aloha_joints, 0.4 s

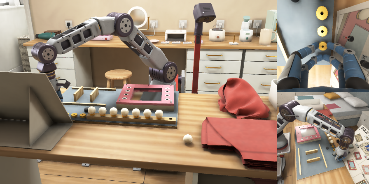R joints 39 41 66 1 73 -39, 848 -428 833, 1 1 -100, 100 0 1, 19, tips 19 -17 146, 18 18 146, -18 6 142, -18 -6 142. Torso joints 180. Base. Camera 1786 86 1314, -92 -15 -37, -15 99 -2
[0.683, 0.717, 1.144, 0.010, 1.280, -0.687, 0.15, 0.019, -0.017, 0.146, 0.018, 0.018, 0.146, -0.018, 0.006, 0.142, -0.018, -0.006, 0.142, 0.180, 0.000, 0.000, 0.000]

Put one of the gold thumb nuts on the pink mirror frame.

[0.645, 0.612, 1.215, 0.010, 1.315, -1.034, 0.03, 0.019, -0.010, 0.144, 0.018, 0.007, 0.143, -0.018, 0.008, 0.144, -0.018, -0.008, 0.144, 0.180, 0.000, 0.000, 0.000]
